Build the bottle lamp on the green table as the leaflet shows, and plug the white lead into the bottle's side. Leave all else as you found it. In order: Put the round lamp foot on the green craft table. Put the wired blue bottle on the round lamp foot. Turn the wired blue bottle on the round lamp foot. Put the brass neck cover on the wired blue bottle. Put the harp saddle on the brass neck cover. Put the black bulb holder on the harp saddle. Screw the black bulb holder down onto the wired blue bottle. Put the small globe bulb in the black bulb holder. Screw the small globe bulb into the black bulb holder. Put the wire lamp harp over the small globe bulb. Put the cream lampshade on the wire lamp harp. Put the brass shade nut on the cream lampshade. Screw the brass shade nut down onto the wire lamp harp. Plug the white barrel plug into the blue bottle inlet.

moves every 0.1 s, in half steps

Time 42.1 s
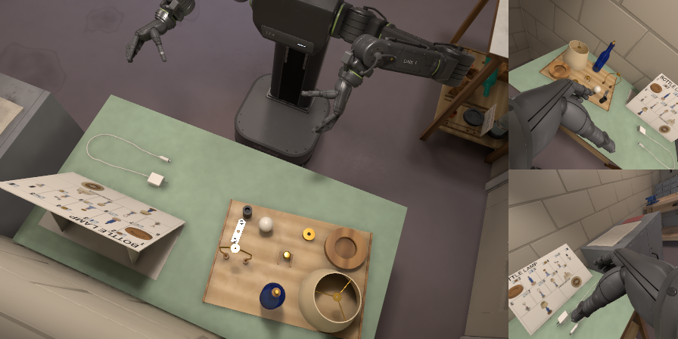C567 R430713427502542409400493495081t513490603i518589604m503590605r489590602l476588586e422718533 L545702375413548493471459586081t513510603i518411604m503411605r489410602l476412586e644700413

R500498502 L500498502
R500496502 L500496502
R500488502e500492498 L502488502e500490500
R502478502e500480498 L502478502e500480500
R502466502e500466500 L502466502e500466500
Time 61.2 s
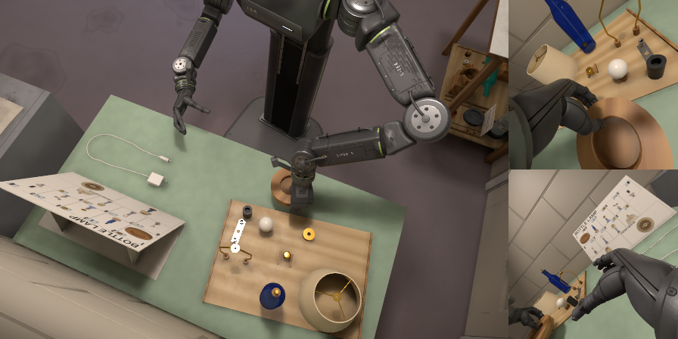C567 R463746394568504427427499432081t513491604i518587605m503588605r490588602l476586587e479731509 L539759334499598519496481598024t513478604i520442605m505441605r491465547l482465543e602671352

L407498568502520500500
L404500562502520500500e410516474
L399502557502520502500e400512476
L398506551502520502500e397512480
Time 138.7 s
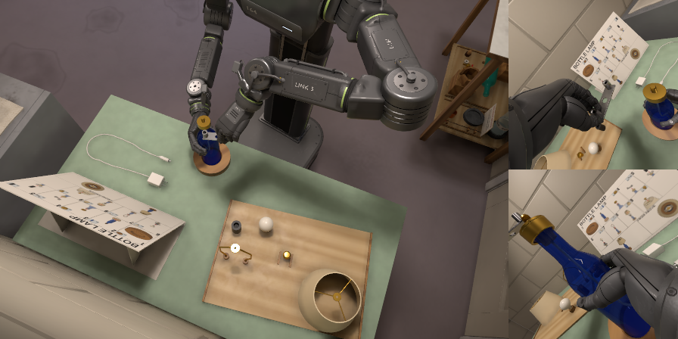C567 R475748375568503426426499432047t513507605i518567605m504567606r490569603l477576591e478736494 L490703361497600501573502568006t513471604i520452605m505452605r492464547l482465543e576642346

L432508594502526502500e403496503
L449518568500518502500
L471530542
L487530519
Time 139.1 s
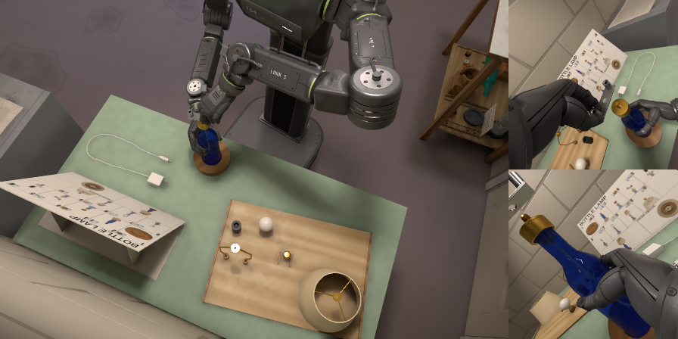C567 R475748375568503426426499432047t513507605i518567605m504567606r490569603l477576591e478736494 L480706374497600501580502559006t513471604i520452605m505452605r492464547l482465543e562642347

L497520507
Lt499492497
hold
hold
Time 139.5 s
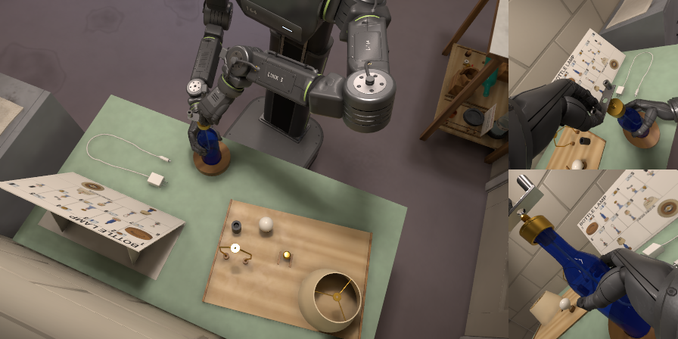C567 R475748375568503426426499432047t513507605i518567605m504567606r490569603l477576591e478736494 L480708374497600502581502559006t512471604i520452605m505452605r492464547l482465543e561644346

hold
L501502504
L501504506496500501500
L502508510494500501500
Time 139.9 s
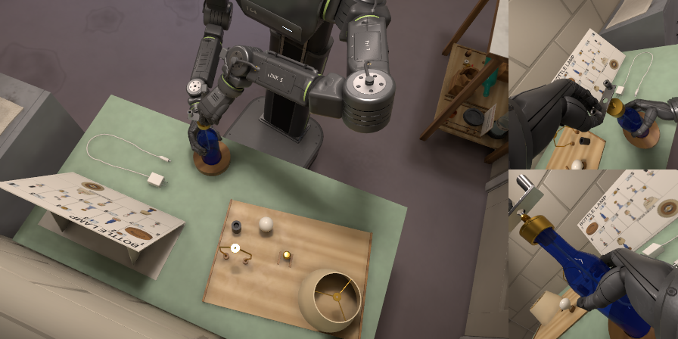C567 R475748375568503426426499432047t513507605i518567605m504567606r490569603l477576591e478736494 L480709374496600501581502559006t512471604i520452605m505452605r492464547l482465543e560644346

L502508512492500499500
L502510512
L501512508496500501500
Rt498529496l500499500 L501514506
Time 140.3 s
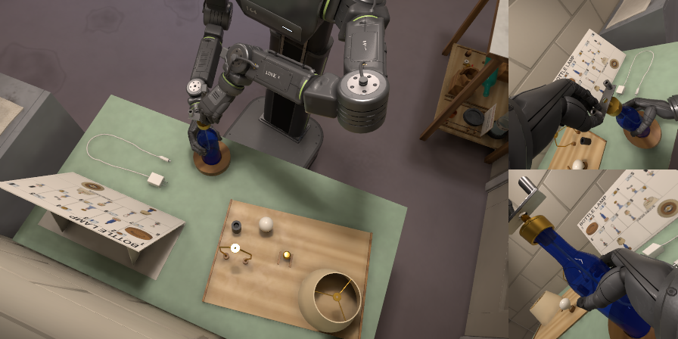C567 R475748375568503426426499432047t513507605i518567605m504567606r490569603l477576591e478736494 L480711376496600498581504559006t512471604i520452605m505452605r492464547l482465543e558645346

L501514504498500500500
L501514504
L500512502
L500512502
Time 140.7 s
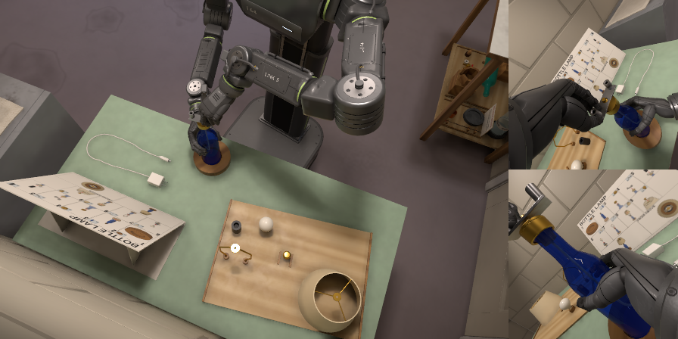C567 R475748375568503426426499432047t513507605i518567605m504567606r490568603l477576591e478736494 L480713376496600497581505559006t512471604i520453605m505452605r492464547l482465543e557647346

L500512502
L500512502
hold
hold
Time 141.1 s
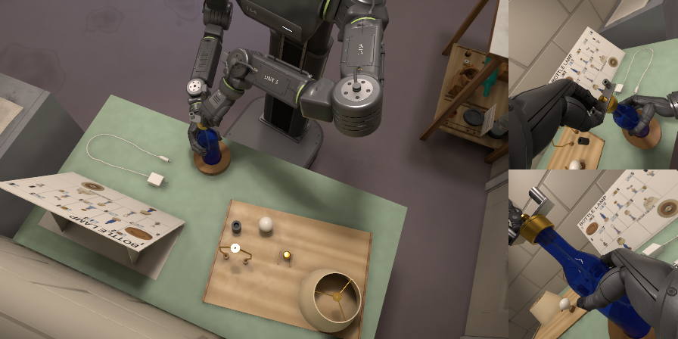C567 R475748375568503426426499432047t513507605i518567605m504567606r490568603l477576591e478736494 L480715376496600497581505559006t512471604i520453605m505452605r492464547l482465543e557648346

hold
Lt501493498i499503499m500503499
Lt500498500i500501500m500501500
Lt500501500i500499500m500499500
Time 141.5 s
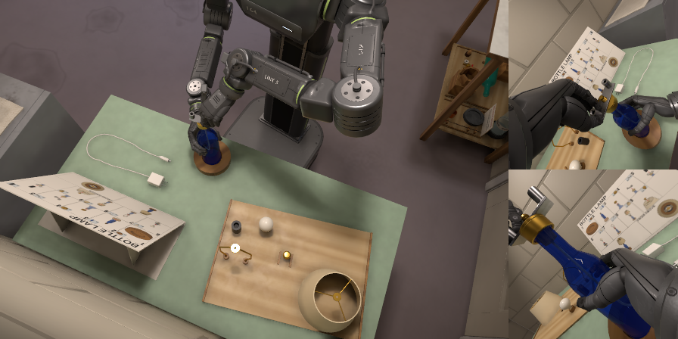C567 R475748375568503426426499432047t513507605i518567605m504567606r490568603l477576591e478736494 L480715376496600497581505559007t512472604i520453605m505451605r492464547l482465543e557648346

Lt500501500i500498500m500499500
Lt500502500i500497500m500498500
Lt500502500i500497500m500497500
Lt500505500i500492500m500492500r500501501l500500501
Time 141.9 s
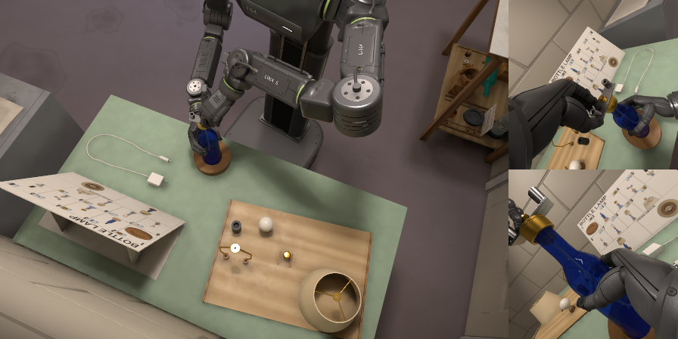C567 R475748375568503426426499432047t513507605i518567605m504567606r490568603l477576591e478736494 L480715376496600497581505559012t512474604i520450605m505449605r492464547l482465543e557648346

Lt500507500i500489500m500489500r500500503l501502502
Lt501506500i500488500m500490500r500501503l500502504
Lt501503500i500494500m501495500r500503504l500501503
Li500500501m501500500r500501505l500500502
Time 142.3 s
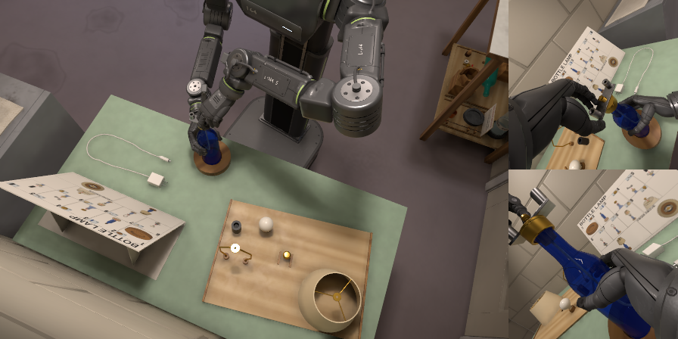C567 R475748375568503426426499432047t513507605i518567605m504567606r490568603l477576591e478736494 L480715376496600497581505559029t512480604i520439605m505439605r492466551l482467546e557648346

Lm500502500l501500501
Lm500502500l500500501
Li500502500r500500502l500500501
Ll500500501
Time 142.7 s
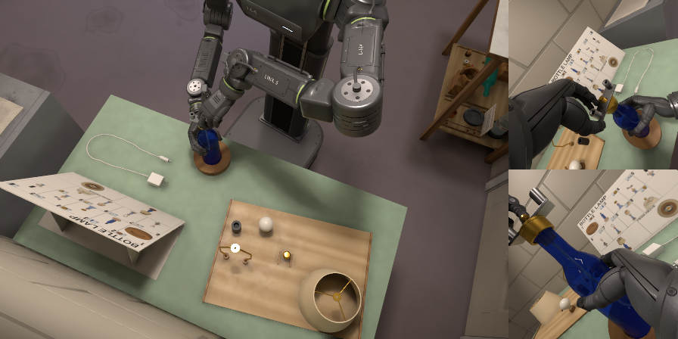C567 R475748375568503426426499432047t513507605i518567605m504567606r490568603l477576591e478736494 L480715376496600497581505559027t513480604i520441606m505441605r492466555l482467547e557648346

Ll500500501
Ll500500501
L502486502i501501499l500500501
L502462502l501500501e509470504
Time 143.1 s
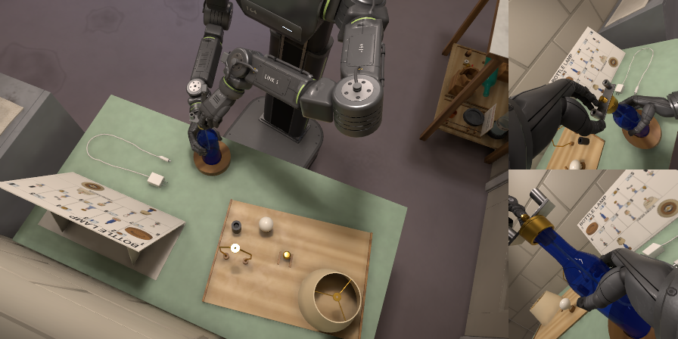C567 R475748375568503426426499432047t513507605i518567605m504567606r490568603l477576591e478736494 L480714376496600497581505559026t513480604i520442605m505441605r492466556l482467549e557648346

L508462486500498500500t500505500i500494500m500495500
L517486458500490500500t500510500i500489500m500490500l501500501
L524524429502484498500l500500501
L530556409502478498500
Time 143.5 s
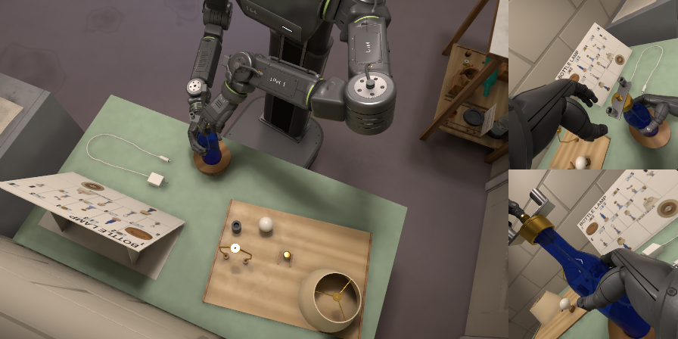C567 R475748375568503426426499432047t513507605i518567605m504567606r490568603l477576591e478736494 L482713368497600497577504564044t512489604i520432605m505432605r492466556l482467550e562646346

L532574399502476498500e549544489
L534582396502476498500e543548492
L536584396500476498500e538546495
L536584398500476498500e534546496
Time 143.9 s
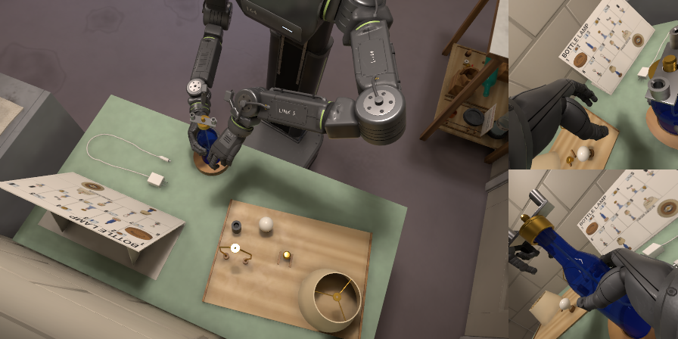C567 R475748375568504426426499432047t513507605i518567605m504567606r490568603l477576591e477736494 L488727351499600498568502574046t512490604i520431605m505431605r492466556l482467550e570653344

L536584398500476500500e528544497
Re502498498 L534584396502476500500
L534584396502476500500
L534584396500474500500
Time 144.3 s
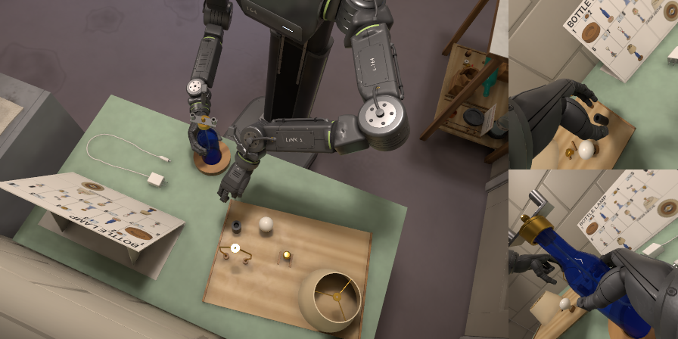C567 R475748375568503426426499432047t513507605i518567605m504567606r490568603l477576591e478736494 L494741333499600500557501582046t513490604i520431605m505431605r492466556l482467550e574661344

L532580399500476500500
L531578405500476498500e488542502
L528566418500480498500e486534503
L521552437500484500500e486528503
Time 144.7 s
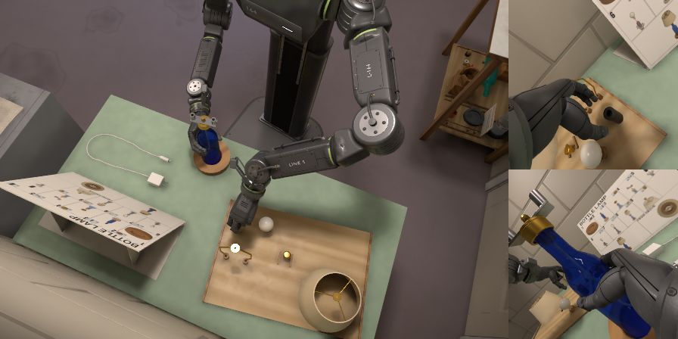C567 R475748375568504426426499432047t513507605i518567605m504567606r490568603l477576591e478736494 L499753318500600501546499589046t513490604i520431605m505431605r492466556l482467550e574668344

L513532459e490518502
hold
Rt499529496m500489497 L501504494
L500500500
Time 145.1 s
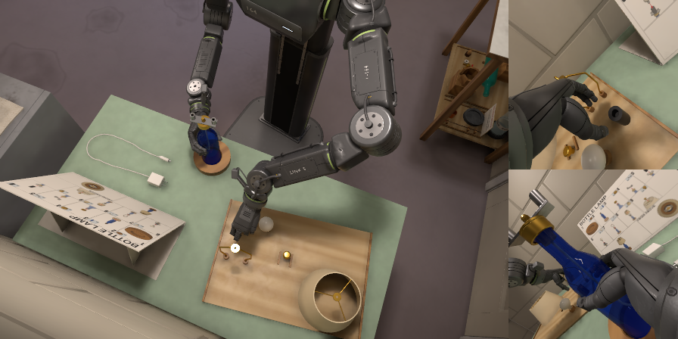C567 R475748375568503426426499432047t513507605i518567605m504567606r490568603l477576591e478736494 L500757314500600501543500590046t513490604i520431605m505431605r492466556l482467550e573670345

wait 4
L498498502
hold
L498498502
hold
hold
L489516508
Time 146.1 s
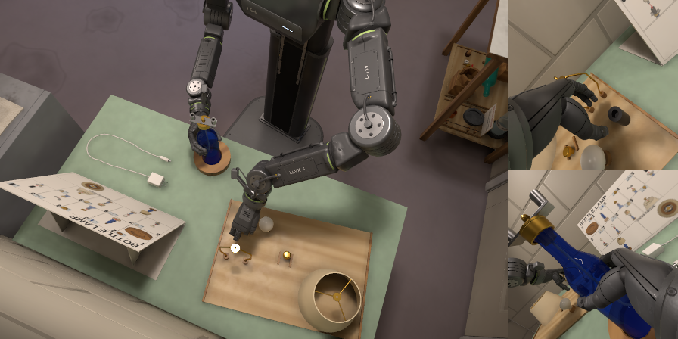C567 R475748375568503426426499432047t513507605i518567605m503567606r490568603l477576591e478736494 L500757314499600500543500590046t513490604i520431605m505431605r492466556l482467550e572670345

L480536514
L474552515
L476556514
L484550511
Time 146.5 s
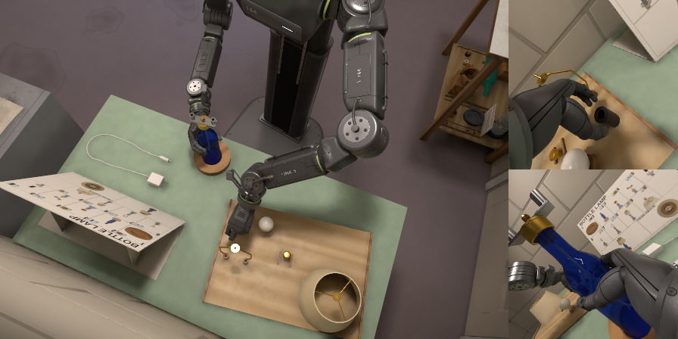C567 R475748375568503426426499432047t513507605i518567605m504567606r490568603l477576591e478736494 L496765316500600501543500590046t513490604i520431605m505431605r492466556l482467550e568675345

L491540508
L497526505
hold
hold
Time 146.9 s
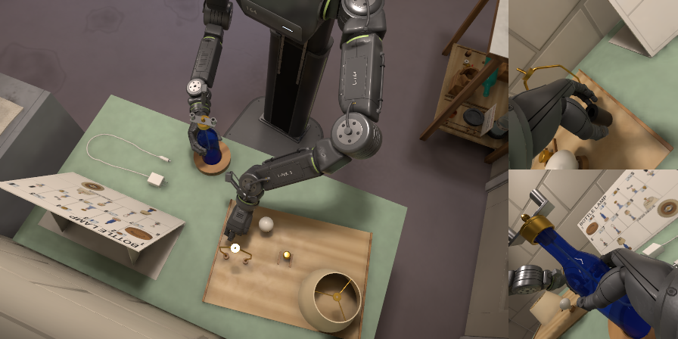C567 R475748375568503426426499432047t513507605i518567605m504567606r490568603l477576591e478736494 L495769316500600500543500590046t513490604i520431605m505431605r492466556l482467550e565679346

Lt500496500i500503500m500503500
Lt500494500i500505500m500505500
Li500505500m500505500
Lt500495500i500505500m500505500
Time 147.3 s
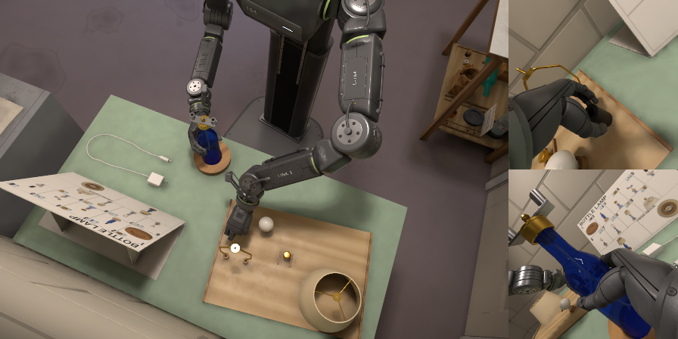C567 R475748375568503426426499432047t513507605i518567605m504567606r490568603l477576591e478736494 L495769316499600500543500590036t513485604i520436605m505436605r492466556l482467550e565680347

Lt500496500i500504500m500505500
Lt500496500i500504500m500505500
Lt500496500i500504500m500505500
Lt500496500i500504500m500505500
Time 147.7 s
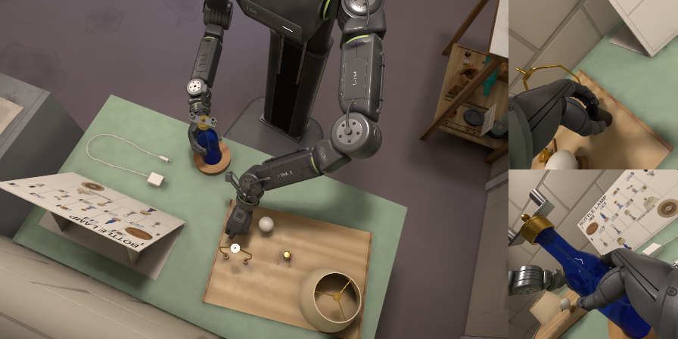C567 R475748375568503426426499432047t513507605i518567605m504567606r490568603l477576591e478736494 L495769316499600500543500590028t513482605i520441605m505441605r492466556l482467550e565680347

Lt500501500i500504500m500501500
Lt500501500i500504501
Li500504501m500499500
Li500505500
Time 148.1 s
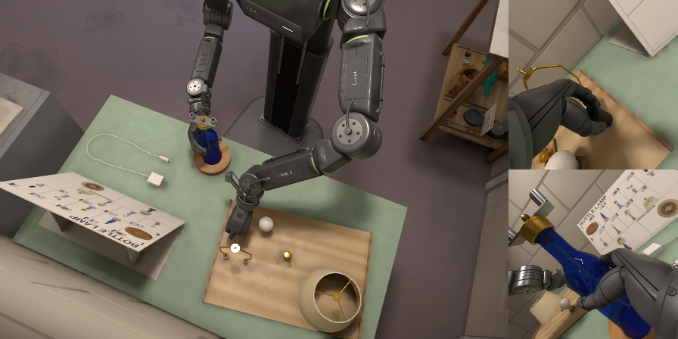C567 R475748375568503426426499432047t513507605i518567605m503567606r490568603l477576591e478736494 L495769316499600500543500590027t513483605i520445606m505441606r492466556l482467550e565680347

Lt500498500i499503500m500501500
Lt501491499i499504499m500504499r500500499l500500499
Lt501487497i499505498m500506498r500500497l500500498
Ll501500498
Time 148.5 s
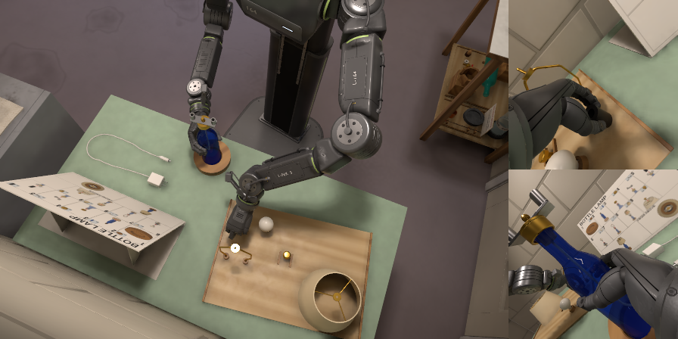C567 R475748375568503426426499432047t513507605i518567605m503567606r490568603l477576591e478736494 L495769316499600500543500590023t513481605i520447606m506443605r492466554l482467549e565680347

Lt501488497i499506498m500505498l501500498
Lt501487497i499507498m499506498r500500498l501499498
Lt501486497i499508498m499507498r500500498
Lt501485497r500500498l500500498
Lm500507498r500500498l500500498
Lt501485496r500500498
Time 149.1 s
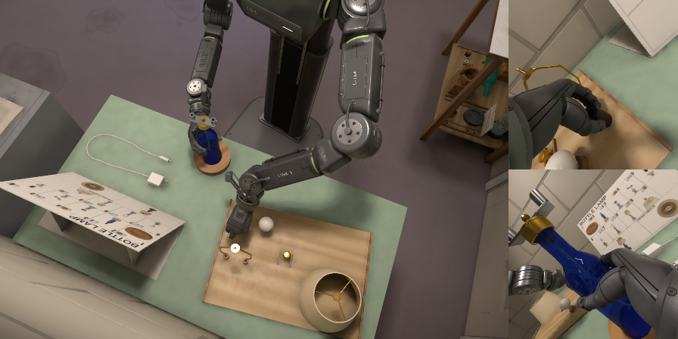C567 R475748375568503426426499432047t513507605i518567605m504567606r490568603l477576591e478736494 L495769316499600500543500590022t512480605i521447606m505443605r492466550l482466545e565680347

hold
L500490502m500508497r500499498l500500498e495488497
L500472502
L496448511
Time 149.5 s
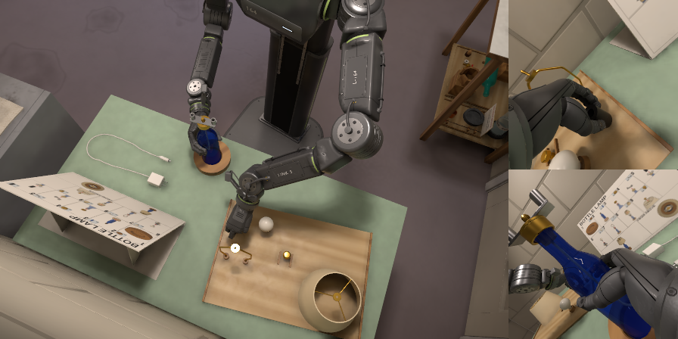C567 R475748375568503426426499432047t513507605i518567605m503567606r490568603l477576591e478736494 L495767316499600500543500590022t512480604i521447606m505443605r492465548l482466543e565678346

L492424524
L486402537t502485496r499499499l500499500
L484388548t502484496i498508497e515438491
L481382554t502482495i498509497m500509497e507434493
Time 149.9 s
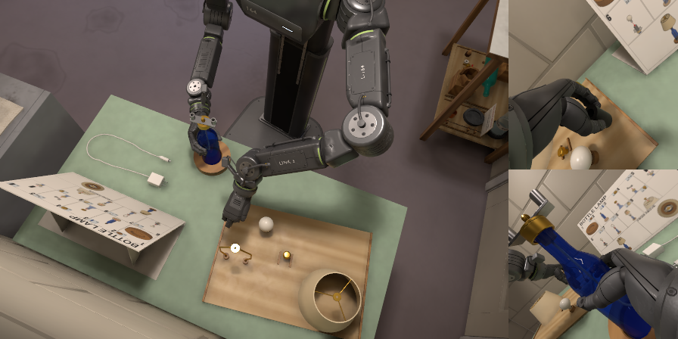C567 R475748375568503426426499432047t513507605i518567605m503567606r490568603l477576591e478736494 L493751322499600500543500590022t512480604i520447605m505443605r491465548l482465543e569670345

L480378557t502480494i498510496m500510496r500499499e507432495
L480378559t502479493i498511496e500434498
L480378559e496434501
L480378557t503479494i498510497e494434503
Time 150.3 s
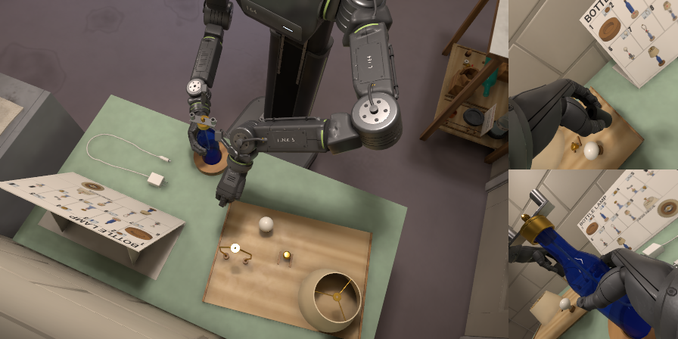C567 R475748375568503426426499432047t513507605i518567605m503567606r490568603l477576591e478736494 L490732331499600500543500590021t512479604i520448605m506443605r491464547l482465543e570659344

L480378557e493436505
L480378559e487432508
L479380561e477410516
Rt498529496i500484498 L474386570e464390527
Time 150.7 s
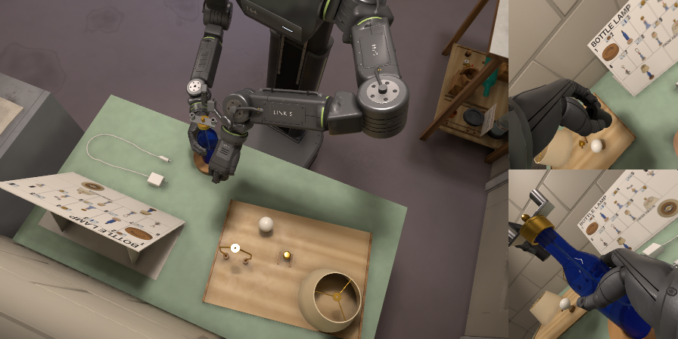C567 R475748375568503426426499432047t513507605i518567605m503567606r490568603l477576591e478736494 L487714339499600500543500590021t512479604i520448605m506443605r491464547l482465543e568647345

L470396581e450376540
L467416596e438384548
L461438609e425398554
L459462619e412410563
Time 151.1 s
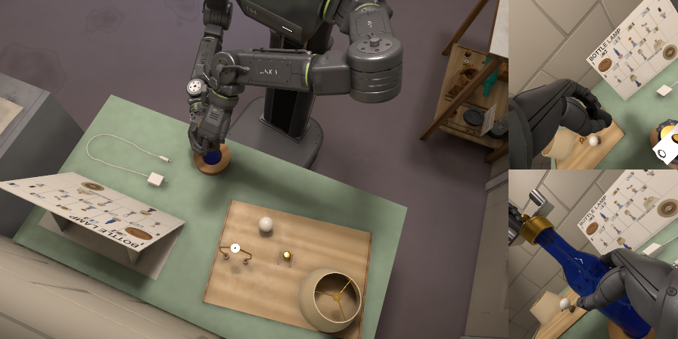C567 R475748375568503426426499432047t513507605i518567606m503567606r490568603l477576591e478736494 L480699356499600500543500590021t512479604i520448605m506443605r491464547l482465543e559628352

L455480624e403420572
L460496615e405438572
L465508600e415464560
L477520573
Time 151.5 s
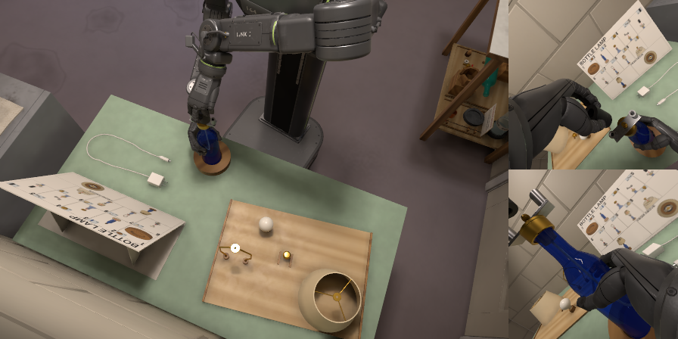C567 R475748375568503426426499432047t513507605i518567606m504567606r490568603l477576591e478736494 L474698374500600500543500590021t512479604i520448605m506443605r491464547l482465543e544617363

L487530543
L495530519
Lt502485496i498507497m499508497
hold
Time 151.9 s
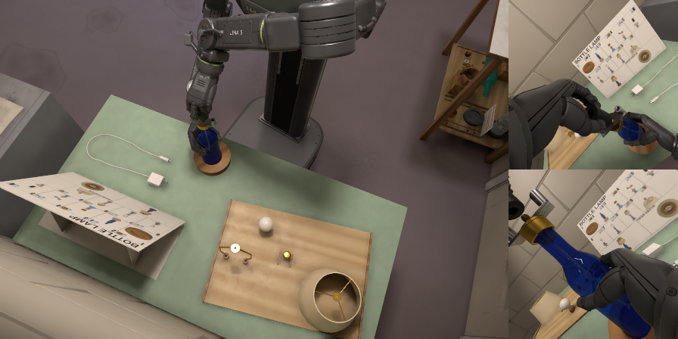C567 R475748375568503426426499432047t513507605i518567606m504567606r490568603l477576591e478736494 L472702378500600500543500590022t513480604i520447605m505443605r491464547l482465543e538618365

hold
Lt502485496i499508498
hold
hold
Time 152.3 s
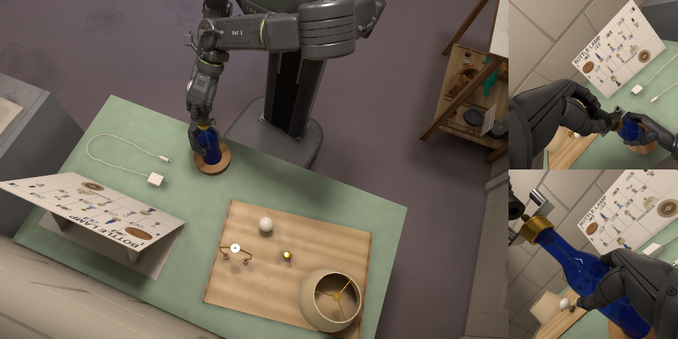C567 R475748375568503426426499432047t513507605i518567606m504567606r490568603l477576591e478736494 L472702378499600500543500590022t513480604i520447605m505443605r491464547l482465543e538618365

hold
L502500500
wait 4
L500502502
L498506502498500500500
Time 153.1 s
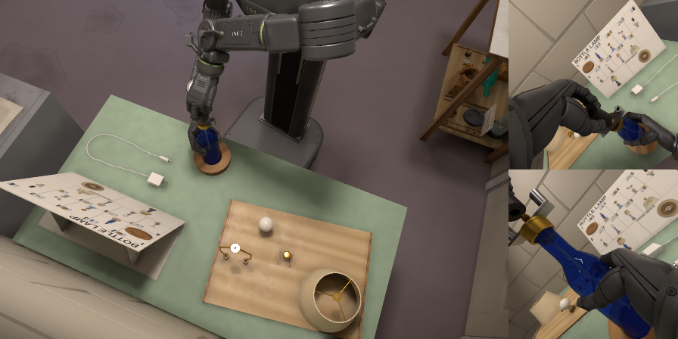C567 R475748375568503426426499432047t513507605i518567606m504567606r490568603l477576591e478736494 L472703378499600500543500590022t513480604i520447605m505443605r491464547l482465543e538618365

L496508503t500485496
L496510503
L496510503498500500500
L498510502
